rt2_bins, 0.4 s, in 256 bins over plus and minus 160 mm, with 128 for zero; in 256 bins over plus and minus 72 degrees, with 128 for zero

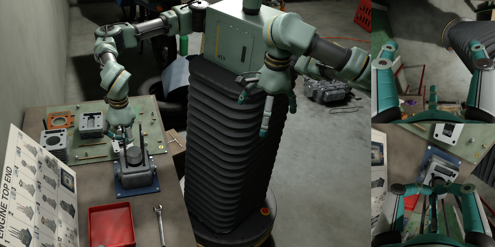R 540 -87 163, -1 1 -100, -77 63 2, 5, tips 0 -10 131, 10 5 131, -9 6 131. L 339 302 386, 0 0 -100, 0 -100 0, 142, tips 0 82 147, 71 -41 147, -71 -41 147. Base. Camera 1050 670 971, -57 -53 -63, -70 71 3

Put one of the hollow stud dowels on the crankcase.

0 128 128 122 128 128 128 255 128 128 128 128 128 128 128 128 128 128 128 128 128 128 128 0 128 128 128 128 128 128 128 128 128 128 128 128
